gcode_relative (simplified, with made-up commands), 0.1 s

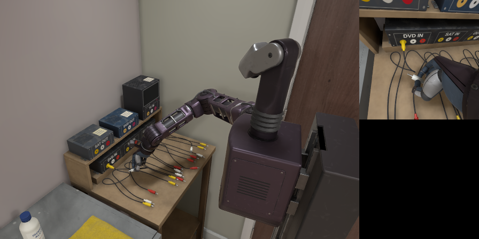R 517 -169 860, 0 53 -85, 68 -62 -38, 1, tips 15 29 90, 16 46 91, 5 38 53, -9 36 47, -18 35 43. Base. Camera 56 538 1619, 30 -80 -51, -93 -37 3

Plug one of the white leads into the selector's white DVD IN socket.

G91 G1 X9.5 Y-2.5 Z0.2 A1.3 B1.2 C-9.5 S0.1
